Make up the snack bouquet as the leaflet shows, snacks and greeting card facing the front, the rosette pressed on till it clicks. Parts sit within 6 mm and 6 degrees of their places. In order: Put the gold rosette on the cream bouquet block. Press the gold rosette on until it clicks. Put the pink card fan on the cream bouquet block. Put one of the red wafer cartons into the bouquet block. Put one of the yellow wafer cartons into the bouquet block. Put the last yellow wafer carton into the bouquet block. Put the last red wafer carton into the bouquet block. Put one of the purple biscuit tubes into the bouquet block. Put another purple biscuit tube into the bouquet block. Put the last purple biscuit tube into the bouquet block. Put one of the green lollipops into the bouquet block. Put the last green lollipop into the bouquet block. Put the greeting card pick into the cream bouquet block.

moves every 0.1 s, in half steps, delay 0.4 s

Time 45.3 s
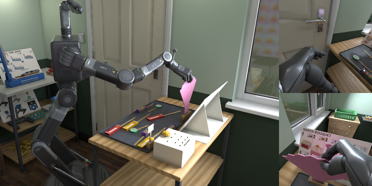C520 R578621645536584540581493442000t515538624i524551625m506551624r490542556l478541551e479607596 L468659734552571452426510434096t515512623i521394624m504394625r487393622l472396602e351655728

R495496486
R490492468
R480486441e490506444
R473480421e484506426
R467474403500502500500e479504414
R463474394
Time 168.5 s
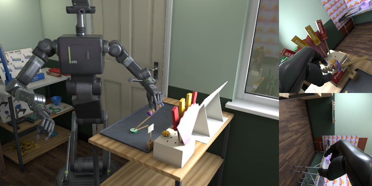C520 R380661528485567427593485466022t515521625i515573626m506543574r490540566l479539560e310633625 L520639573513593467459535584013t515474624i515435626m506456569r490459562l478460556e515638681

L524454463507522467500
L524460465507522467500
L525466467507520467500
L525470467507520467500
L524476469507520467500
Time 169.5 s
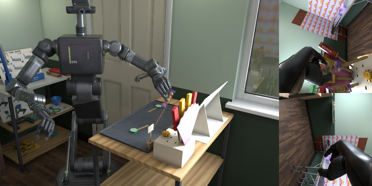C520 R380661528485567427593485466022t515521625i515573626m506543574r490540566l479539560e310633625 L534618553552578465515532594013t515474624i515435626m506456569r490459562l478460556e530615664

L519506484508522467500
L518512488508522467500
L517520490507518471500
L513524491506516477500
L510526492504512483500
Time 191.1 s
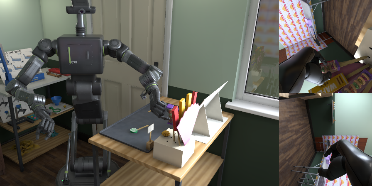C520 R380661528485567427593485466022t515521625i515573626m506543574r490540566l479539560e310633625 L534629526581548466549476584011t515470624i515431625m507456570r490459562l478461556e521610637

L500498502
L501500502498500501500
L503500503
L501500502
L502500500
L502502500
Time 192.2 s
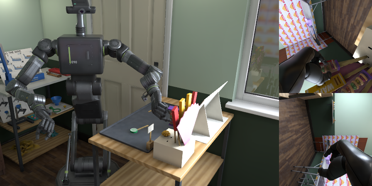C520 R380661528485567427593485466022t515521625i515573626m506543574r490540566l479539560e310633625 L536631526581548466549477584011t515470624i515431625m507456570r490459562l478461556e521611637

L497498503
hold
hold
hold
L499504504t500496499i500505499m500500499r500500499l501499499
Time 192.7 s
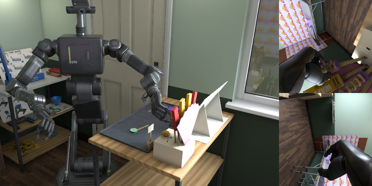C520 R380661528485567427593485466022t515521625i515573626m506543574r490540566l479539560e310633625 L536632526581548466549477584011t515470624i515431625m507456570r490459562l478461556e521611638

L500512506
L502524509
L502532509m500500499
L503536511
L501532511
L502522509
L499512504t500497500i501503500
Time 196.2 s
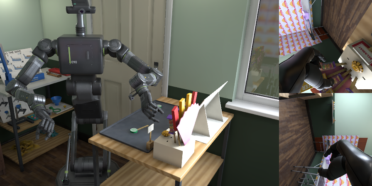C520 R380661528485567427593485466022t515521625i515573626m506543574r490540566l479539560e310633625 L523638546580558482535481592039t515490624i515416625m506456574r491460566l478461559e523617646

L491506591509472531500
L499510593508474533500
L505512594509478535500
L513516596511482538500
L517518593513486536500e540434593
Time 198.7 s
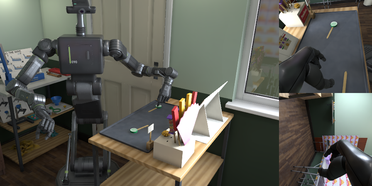C520 R380661528485567427593485466022t515521625i515573626m506543574r490540566l479539560e310633625 L534670670464591521508480598039t515491624i515416625m506456574r491460566l478461559e497629731

L511510552490496506500
L506504524
hold
hold
hold
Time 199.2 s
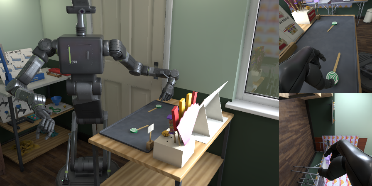C520 R380661528485567427593485466022t515521625i515573626m506543574r490540566l479539560e310633625 L541677695451587502501498600039t515491624i515416625m506456574r491460566l478461559e494628735

hold
hold
L499498496
hold
L499498496
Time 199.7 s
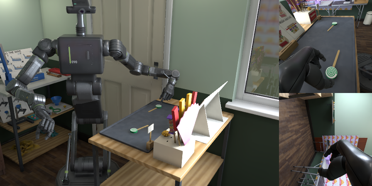C520 R380661528485567427593485466022t515521625i515573626m506543574r490540566l479539560e310633625 L542678698451587501501500600039t515491624i515416625m506456574r491460566l478461559e494627735

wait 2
L496506499500500502500
L494516499
L490530498
L486538498
L486540498
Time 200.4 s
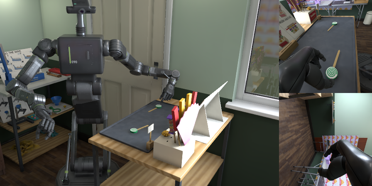C520 R380661528485567427593485466022t515521625i515573626m506543574r490540566l479539560e310633625 L542678698451587501501500600039t515491624i515416625m506456574r491460566l478461559e495627735

L486536498500500500500
L490526499
L492514498
hold
hold
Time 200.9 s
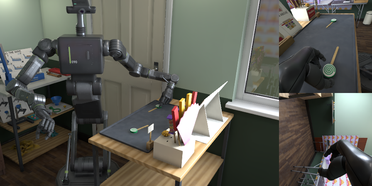C520 R380661528485567427593485466022t515521625i515573626m506543574r490540566l479539560e310633625 L539687698450586500501500600039t515491624i515416625m506456574r491460566l478461559e494630733

L498500500
Lt500493500i500505500
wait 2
Lt499496500i500505500
Lt499497500i500505500
Lt499497500i500505500
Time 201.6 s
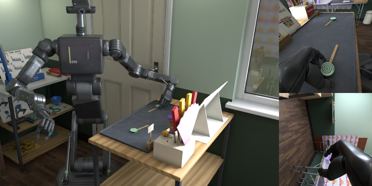C520 R380661528485567427593485466022t515521625i515573626m506543574r490540566l479539560e310633625 L538690698449586500501500600039t516490624i515416625m506456574r491460566l478461559e493631732

Lt499496500i500505500
Lt499496500i500505500
Lt499496500i500505500
Lt499495500i500506500
Lt499498499i500503499
Lt499496499i500505499m500500498r500500498l501500498
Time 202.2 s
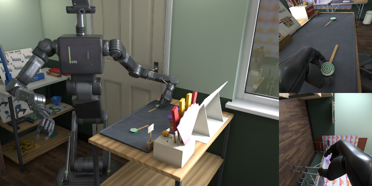C520 R380661528485567427593485466022t515521625i515573626m506543574r490540566l479539560e310633625 L538690698449586500501500600029t516484624i515424626m506456574r491460566l478461559e493631732

L498498500t499495499i500506499m500500497r500500497
L499494498m500500497l501500497
L499482498m500500497r499500498l500499498
L499468498
L498454500t501495500m500500498r500499498l500499499
L498446500
L499448498
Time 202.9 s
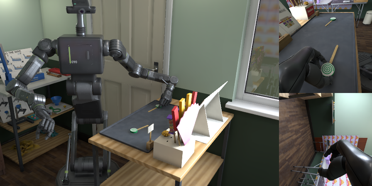C520 R380661528485567427593485466022t515521625i515573626m506543574r490540566l479539560e310633625 L538689698449586500501500600026t515482624i515427625m506456571r491460563l479461557e493631732

L499460498
L499474498
hold
hold
hold
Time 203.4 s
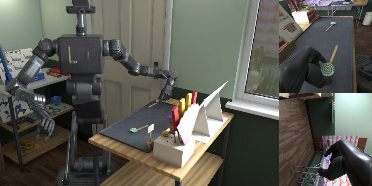C520 R380661528485567427593485466022t515521625i515573626m506543574r490540566l479539560e310633625 L538678698450586500501500600026t515482625i515427625m506456569r490459561l479460555e492628735

L497494487499502496500
L497488472499504489500
L496482450496508483500
L495478431494510476500
L493474414493514469500
L493472407494514466500
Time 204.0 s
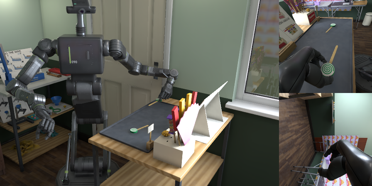C520 R380661528485567427593485466022t515521625i515573626m506543574r490540566l479539560e310633625 L538676697450587500501500600026t515482625i515427625m506456569r490459561l479460555e492628736

L494470401493514463500
L496470402493514463500
L496472404493516463500
L496472402492516465500
L499470401493516463500
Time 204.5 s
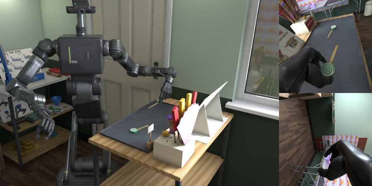C520 R380661528485567427593485466022t515521625i515573626m506543574r490540566l479539560e310633625 L538671680471596501512503599026t515482625i515427625m506456569r490459561l479460555e489631734

L500468403493516463500
L498466402495516464500
L498464404495514464500
L500460405495514464500
L502458405495516464500
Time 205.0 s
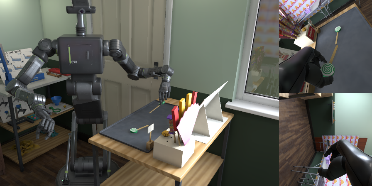C520 R380661528485567427593485466022t515521625i515573626m506543574r490540566l479539560e310633625 L539665655502600497526503596026t515482625i515427625m506456569r490459561l479460555e492635729

L504456404497516462500e553496447
L504454404499516463500e556492442
L505452406499514463500
L506452404499514463500
L508456405501514463500
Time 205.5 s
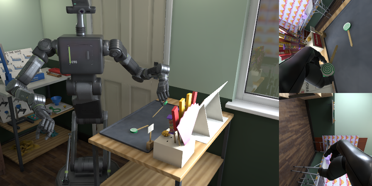C520 R380661528485567427593485466022t515521625i515573626m506543574r490540566l479539560e310633625 L540655631533594490539496592026t516482625i515427625m506456569r490459561l479460555e502636719

L510458404501514463500
L512460404503514464500
L513464402504516462500
L515468401506516462500
L517474403505514464500e539444419
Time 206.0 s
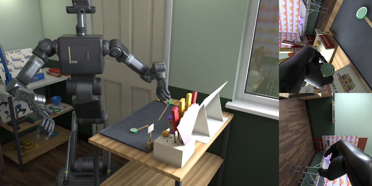C520 R380661528485567427593485466022t515521625i515573626m506543574r490540566l479539560e310633625 L543644606560579484547482586026t516482625i515427625m506456569r490459561l479460555e518630703

L518482412504512468500e524460424
L516494423505512474500e507484432
L509506442503510482500
L502516459501506490500
L499518479
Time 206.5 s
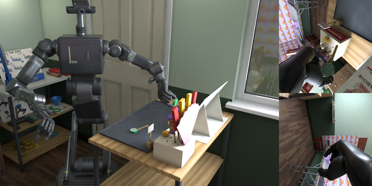C520 R380661528485567427593485466022t515521625i515573626m506543574r490540566l479539560e310633625 L548635581580556478548462579026t516482625i515427625m506456569r490459561l479460555e532615682

L497514489500502498500
hold
hold
hold
hold
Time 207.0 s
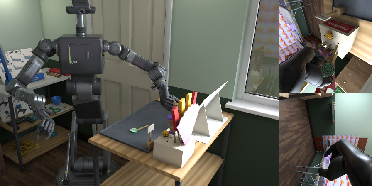C520 R380661528485567428593485466022t515521625i515573626m506543574r490540566l479539560e310633625 L551636567586545475546453575026t516482625i515427625m506456569r490459561l479460555e531615670

hold
hold
L497496505
hold
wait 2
L498502500
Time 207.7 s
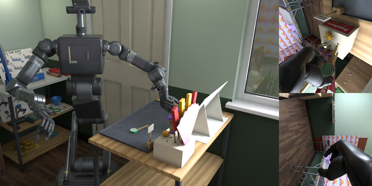C520 R380661528485567427593485466022t515521625i515573626m506543574r490540566l479539560e310633625 L551637566586544474547453575026t516482625i515427625m506456569r490459561l479460555e531616670

L499506498
L499506498
L498506500501500502500
L498504500
L499504498
L499502496
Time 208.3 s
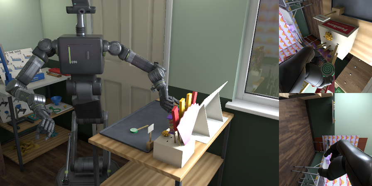C520 R380661528485567427593485466022t515521625i515573626m506543574r490540566l479539560e310633625 L551638566586544474547453575026t516482625i515427625m506456569r490459561l479460555e531616670

L499502498
L498502500
L500502500
L498504500
L494504499
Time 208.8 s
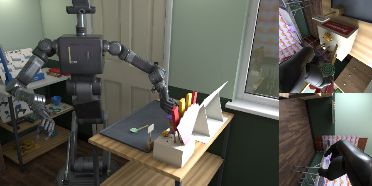C520 R380661528485567427593485466022t515521625i515573626m506543574r490540566l479539560e310633625 L551640565585545475547453575026t516482625i515427625m506456569r490459561l479460555e530617669

hold
hold
hold
L496504501
L495512497
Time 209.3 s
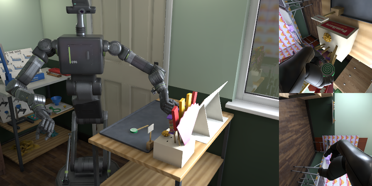C520 R380661528485567427593485466022t515521625i515573626m506543574r490540566l479539560e310633625 L551641565585545475547453575026t516482625i515427625m506456569r490459561l479460555e530618669

L492524492
L490530489
L488536489
L490532489
L491522494
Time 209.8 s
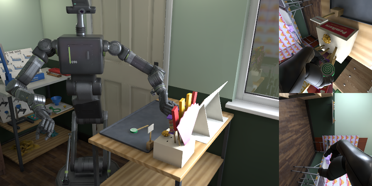C520 R380661528485567427593485466022t515521625i515573626m506543574r490540566l479539560e310633625 L550644564585545475547453575026t516482625i515427625m506456569r490459561l479460555e529619668

L495512497t500495499i500503499
L496504499t500498500i500501500
Lt500501500i500499500
Lt500502500i500499500
Lt500502500i500498500
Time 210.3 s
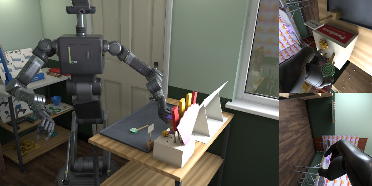C520 R380661528485567427593485466022t515521625i515573626m506543574r490540566l479539560e310633625 L548652561585545475547453575026t516482625i515427625m506456569r490459561l479460555e526623666

Lt500503500i500498500
Lt500506500i500494500m500500501r500500501l500500501
Li500494500m500500503r500500502l500500502
Lt500502500m500500504r500501503l500501503
Lm500500504r500500502
Lr500500502
